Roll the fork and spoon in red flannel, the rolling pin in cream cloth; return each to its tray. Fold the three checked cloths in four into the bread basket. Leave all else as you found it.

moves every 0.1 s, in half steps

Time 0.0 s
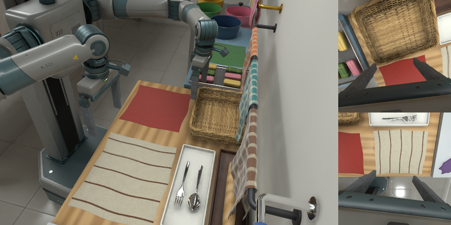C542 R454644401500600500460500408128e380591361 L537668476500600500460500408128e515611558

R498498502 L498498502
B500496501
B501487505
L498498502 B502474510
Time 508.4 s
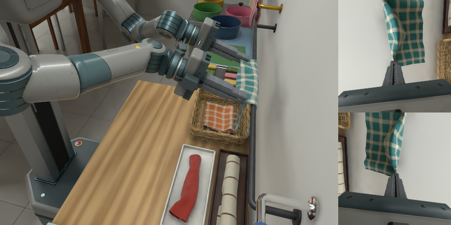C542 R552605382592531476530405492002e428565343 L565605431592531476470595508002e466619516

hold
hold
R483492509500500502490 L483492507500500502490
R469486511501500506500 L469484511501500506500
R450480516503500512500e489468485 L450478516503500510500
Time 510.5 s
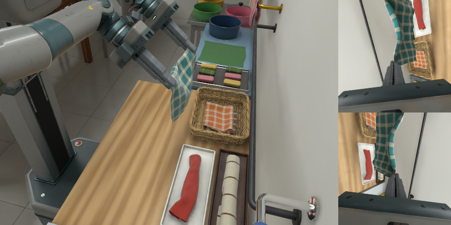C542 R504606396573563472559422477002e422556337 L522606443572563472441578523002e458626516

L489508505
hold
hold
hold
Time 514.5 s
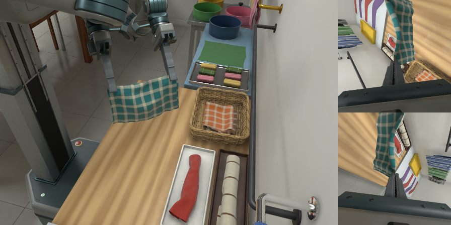C542 R458629416524569431522427435002e467546391 L506629432523569431478573565002e461629543

R446534525502536500500e518504550 L459534464502534500500
R448538523502536500500e514506543 L459538462502534500500
R450540520502534500500e512502541 L457540462500536500500
R450548518502536500500e511506539 L454546458500538500500
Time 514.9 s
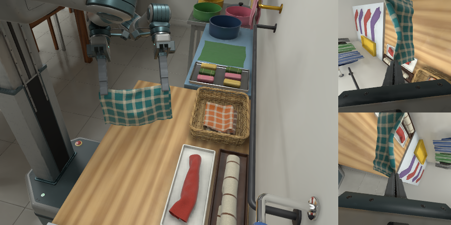C542 R449635420508569428508428431002e470547401 L500635426508569428492572569002e461628542

R448558515502538500500e505526529 L450558451500540500500
R452564516502540500500 L449560447500540500500
R454566516502540500500 L449566445500538500500
R461560513502536500500 L452558450500534500500
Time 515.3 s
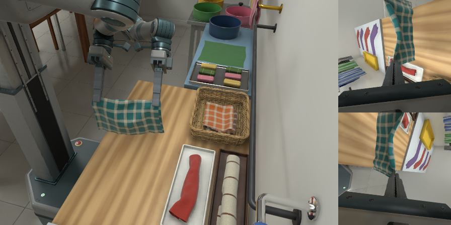C542 R441646423491569428492428431002e470553404 L491646417491569429509572569002e462627537

R467550509500528500500 L460550458500528500500
R477532506500518500500 L472530473500518500500
R488516505 L485514489
hold
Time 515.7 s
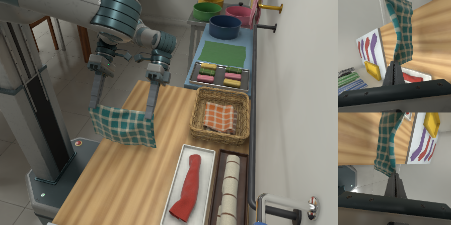C542 R437653424482569430483428433002e469560403 L486652411482569430517572567002e462627532

hold
hold
hold
hold
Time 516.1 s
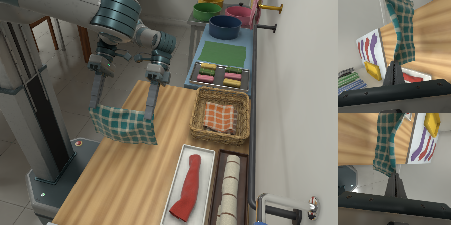C542 R437653424482569430483428433002e469560403 L486653411482569430517572567002e462627532

hold
R498498498 L498498498
R498500498
R498500498 L498498498
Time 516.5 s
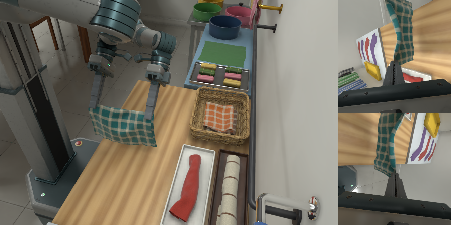C542 R437653424482569430483428433002e469560403 L486653411482569430517572567002e462627532

hold
hold
hold
hold
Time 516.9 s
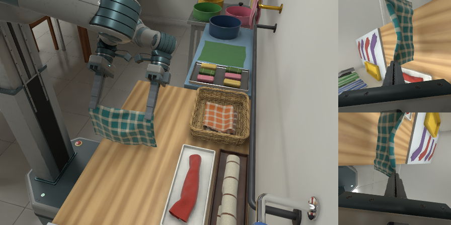C542 R437653424482569430483428433002e469560403 L486653411482569430517572567002e462627532

R498516504 L500516504
R499534506502500498500 L499534506502500498500e488508499
R501550512 L501552512e484512503
R502556518504500498500 L502556518504500498500e483512507
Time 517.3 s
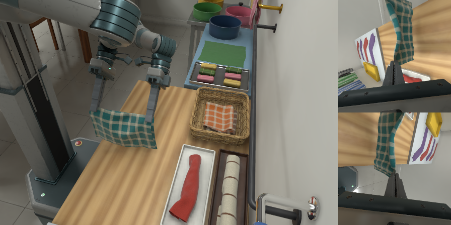C542 R437658424482570431483428432002e468564404 L487657412482570431518571568002e461628532

R505558531504500498500 L505558531
R510556543504500498500 L510556543502500498500
R513556555504500498500 L513556557502500498500
R514554564 L514556564
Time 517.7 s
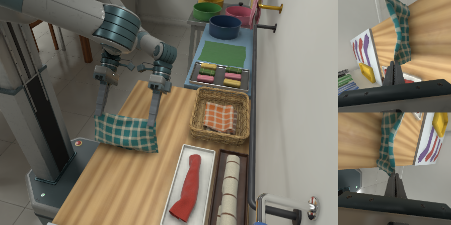C542 R439667429482571432482430431002e468572410 L488667417482571432518570569002e458630537

R514556566504500498500 L514554566502500498500
R514554564 L514554564
R515554562 L515554562504500500500
R513554561 L515554560
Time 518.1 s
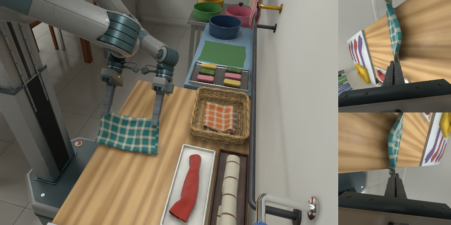C542 R442678442482572433482431430002e466580419 L491678429483572433519569570002e456632546

R513552561504500498500e489536559 L515550560504500500500
R513548559e482546545 L513548559
R513544557e477554536 L513544559502500498500
R511542557504498498500 L511540557502500498500
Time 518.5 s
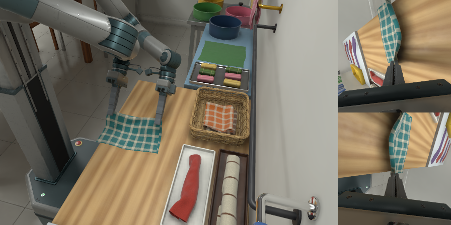C542 R444687453482573434482432429002e463588428 L494686440482573434518568571002e455632553

R511538553 L511536555
R511534551504498496500 L509534551504500498500
R508528547e479532532 L508528545
R507522539504500498500e476538518 L507522539504500498500
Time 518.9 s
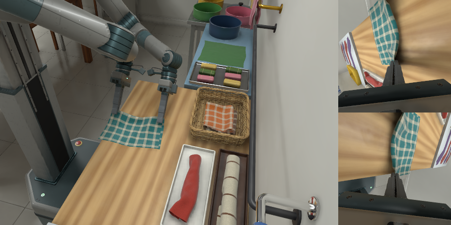C542 R446693462483574435482433428002e460595436 L496693449483574435519567572002e454633558

R503516530504500498500 L503516530
R502512520 L502512522504500498500
R501506514 L501506514
hold
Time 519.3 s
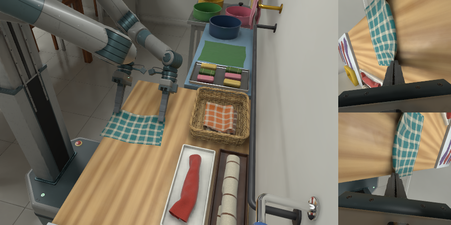C542 R447695466483575436481434427002e457599438 L497695453484575436519566573002e453632561

R498500502
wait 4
R498498498 L496498498
hold
hold
R498500498 L501498494
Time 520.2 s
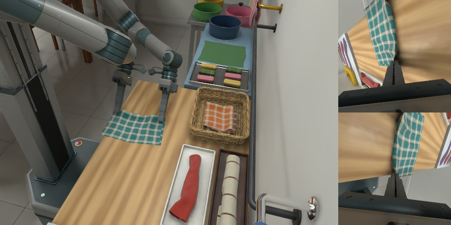C542 R447696467484575436481434427002e457599438 L497695454484576437519565573002e453632561

R496500498500500500510 L505498492500500500510
R496498496500500500505 L505498490500500500505
R496496496500500500509 L503496490
R497494492 L499494490500500500508
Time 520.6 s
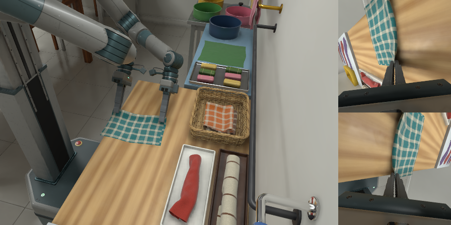C542 R447696466483575436481434427005e457599438 L498695453484576437519565573004e454632559

R497492492502500500504 L497492490500500500512
R497492492 L495492493
R496492496 L496490496500500500503
R498490500 L496490500
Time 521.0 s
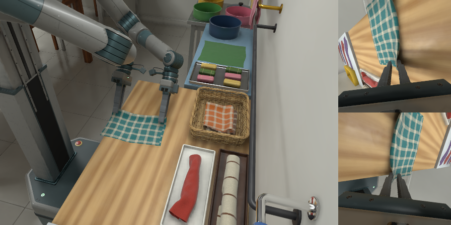C542 R447695465483576437481435427017e458598436 L497694451483575437519566573019e454632559

R498486504500500498505 L500486504500500500503
R501476512502500498500 L501476512502500498500
R502466520504500498500 L504466522504500498500
R506460525 L504460526506500499500
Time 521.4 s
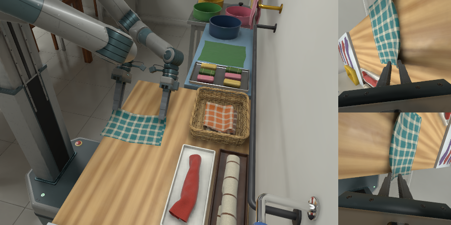C542 R447692467484576437481435426022e459596436 L498692453484576437519565573022e455631561

R506462525504500498500 L504464524e509490517
R503474516 L503474516e505494509
R499488508502500500503
R498496500
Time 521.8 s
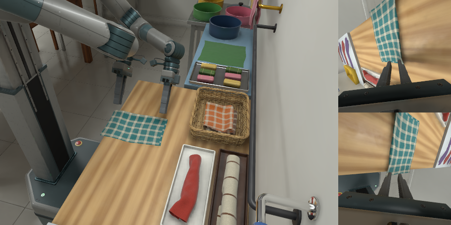C542 R448686471484578439481437425025e460594437 L499686457484577439520563575022e456630564

hold
hold
hold
hold
R497492494506496499500 L496492504502496498503
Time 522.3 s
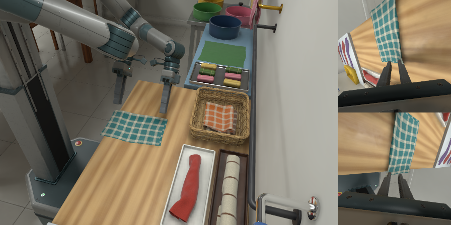C542 R448686471484578439481437425025e460594437 L499686457484577439519563575022e456630564

R497486488512490497500 L493484509504490498505
R496480482520482498500 L489478515504484498500
R494476477524476498504 L484474519504478500500
R494474473526474498500 L482472522504474500500
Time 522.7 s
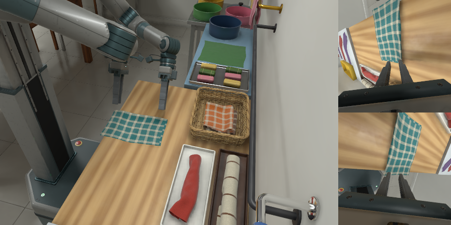C542 R448683467491585447489447416029e462590429 L497682460491579439512561578027e454630568

R494472473524470498500e516458429 L480470522504472500505
R495474471524468498500e514458433 L478472522504472500500
R493476469520468498503 L476474520504470498500
R491482467516468499500 L474478518502470498500
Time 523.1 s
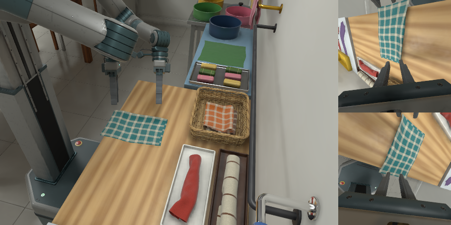C542 R447679463502591459505459409032e465583417 L494678463501580441498559580032e448632574

R491486467512468499500 L471482513502470500504
R491492467506468501500 L471486511500470500500
R491496465502468500504 L469490509500470500500
R489498465498466500500 L467494509498470498500e438526500
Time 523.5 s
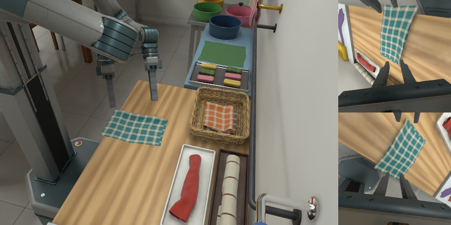C542 R446678457509593464523463410036e465579410 L489676466512581442484559579036e439636577

R489500463498466500500 L465496509498470498504e430528496
R487498463498466500500 L461496507498468498500
R487500463496466500503e496496474 L459494506496468498500
R487500463496464500500e487512465 L459494506496468498500
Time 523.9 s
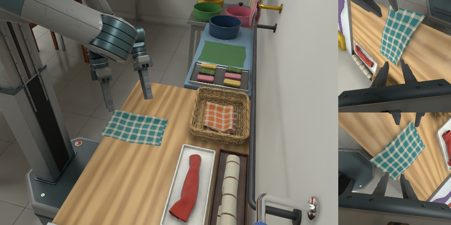C542 R445678452516592465539462416039e465577407 L484675467522580444472561574040e426641576

R487500465496464500500e481522462 L459494508496468498504
R487500467496464498500e487514469 L459496508496468498500
R489500469494466495503e494504481 L457496508496468498500
R488500475495466493500e492510481 L457496508496468498500
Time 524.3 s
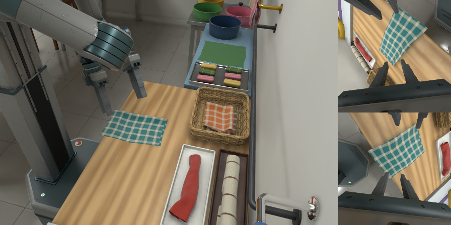C542 R443678445525591467557459429042e463580401 L476675469535578448457563565044e411645574

R490500477495468493500e486518477 L457496508496468498504
R490502479495468491500e486522481 L455500506496468498500
R490502481495468489504 L456500502496468498500
R489502485495468488500e489522493 L454504500496468498500
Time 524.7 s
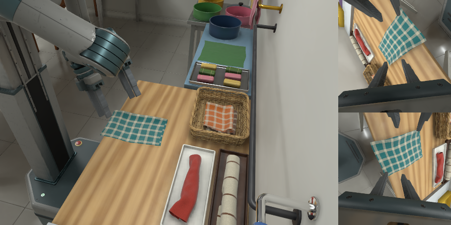C542 R442679442535589470566454441046e461583399 L469675470544576452448565555048e394647569

R489504487495468486500e481532486 L452504498494468497504
R489506489493468485500e472546479 L450506495494470497500
R487508489493468483503e468550479 L448510493494470497500
R489510491494468481500e466550481 L449512491496470498500
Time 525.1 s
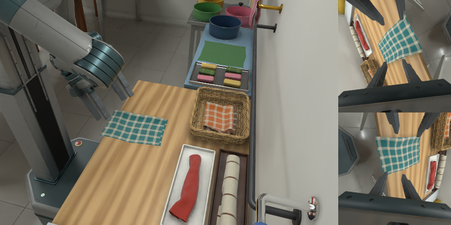C542 R440680440547585475572447456049e457590396 L461676469553574459439567543052e375646562

R491512493494470481500e456556472 L449514491496470498504
R490514497494472481500e445564463 L451516492496472496500
R490514499493478483500e440564458 L455518492496474496500
R492508499495484488500e457544470 L468512493e453484482
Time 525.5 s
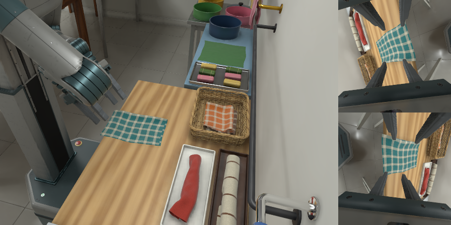C542 R438682439561577482572437472049e449600391 L452679467561572468434569529056e357642554

R496504502 L484506497498492498500e503500508
R500500502500498498503 Le539512530
R500510504498496496500e483516490 L492514501498494498503e520506518
R497526506497490490500e458538480 L474534498498484498500e478492494
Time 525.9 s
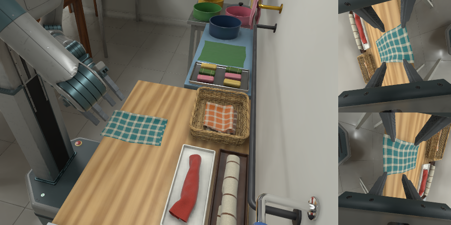C542 R438684439563576483571435475052e445603388 L451681467563571470434570526059e359643556

R491538505495484486500e442554477 L461548492498480496500e446480473
R488542503495484484500e440552478 L457552490498480496500e452482472
R490532501497488488500e455536486 L468540493500486496500e474490482
R496520502e475520492 L484524497e493498493
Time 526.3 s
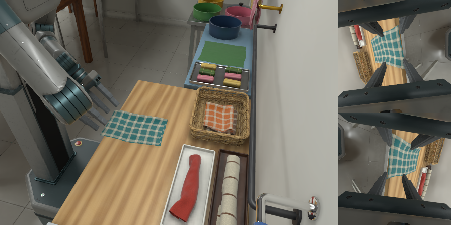C542 R437690439570570486568429482052e436612385 L445689465568569476433572519059e352640552

hold
hold
hold
hold
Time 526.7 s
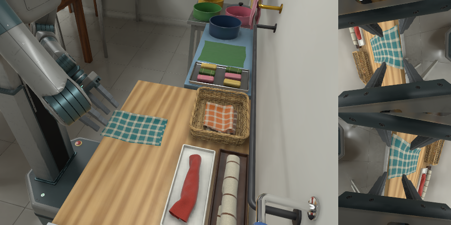C542 R437691440571569487567428482052e435613384 L445690465568569477433572518059e352640551

hold
hold
R500498504 L500500504
R499498506
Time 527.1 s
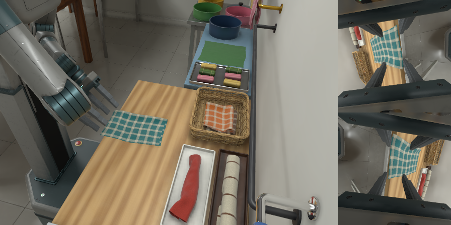C542 R437691440571569487567428482052e435613384 L444690465568569477433572518059e352640551

hold
L498498504
hold
hold
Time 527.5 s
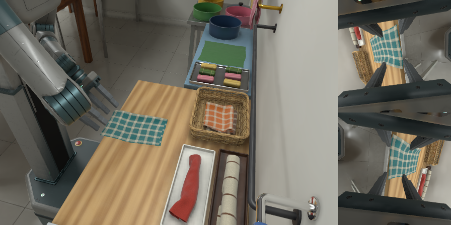C542 R437691440571569487567428482052e435613385 L444690465568569477433572518059e351640552

hold
R498514502498500498500e482512494 L498514502498500498500
R498530502498500496500e463526489 L496530502498500496500
R496542502498500496500e447536483 L496542504499500494500
R498540502499500494500e445536481 L496542504
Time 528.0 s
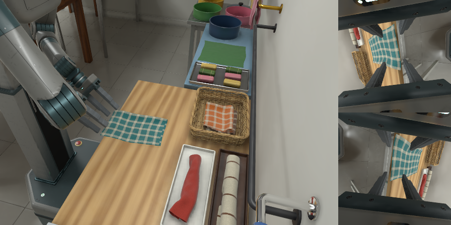C542 R437695440572568487566427483052e430616383 L444694466569568476434573518059e351640552

R504530500e456524480 L504532500498500496500
R514516497e470510479 L514518497
R531504493e481496470 L531504493
R539500491500500500491e481492466 L541496490500500500492
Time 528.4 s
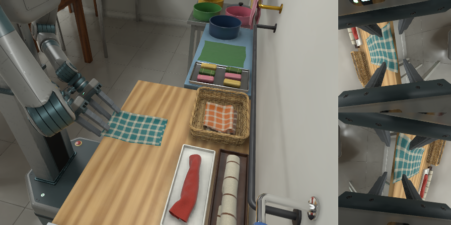C542 R439699440573567486565426483052e423619380 L446699465571567476436575517059e353641552

R529496495e479496470 L533494493
R512494497500500500480e478500478 L512494497500500500486
R496490502e475506484 L496492504
R494486501500500498492e475506486 L492488503498500500488
